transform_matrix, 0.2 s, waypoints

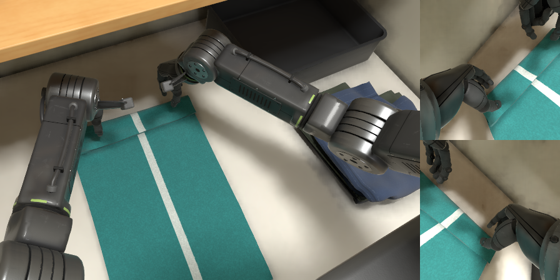R 600 -76 52, -12 7 -99, 99 8 -12, 14, tips 13 20 104, 13 58 106, 5 36 62, -8 33 56, -18 33 50. L 601 83 51, -13 -5 -99, -97 23 12, 37, tips 13 -14 104, 18 -64 105, 3 -64 105, -11 -65 102, -23 -66 92. Base. Camera 130 184 737, 41 -35 -84, -49 -87 13
right matrix: -0.067 0.990 -0.125 0.600 0.995 0.076 0.068 -0.076 0.077 -0.120 -0.990 0.052; gripper: 0.014; thumb: 0.013 0.020 0.104; index: 0.013 0.058 0.106; middle: 0.005 0.036 0.062; ring: -0.008 0.033 0.056; little: -0.018 0.033 0.050
left matrix: -0.221 -0.966 -0.131 0.601 -0.972 0.229 -0.053 0.083 0.081 0.115 -0.990 0.051; gripper: 0.037; thumb: 0.013 -0.014 0.104; index: 0.018 -0.064 0.105; middle: 0.003 -0.064 0.105; ring: -0.011 -0.065 0.102; little: -0.023 -0.066 0.092
base: 0.000 0.000 0.000

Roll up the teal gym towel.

right matrix: -0.082 0.980 -0.184 0.610 0.993 0.097 0.073 -0.074 0.089 -0.176 -0.980 0.049; gripper: 0.015; thumb: 0.012 0.020 0.104; ring: -0.008 0.034 0.055; little: -0.017 0.033 0.050
left matrix: -0.216 -0.959 -0.184 0.608 -0.972 0.229 -0.052 0.078 0.092 0.168 -0.981 0.049
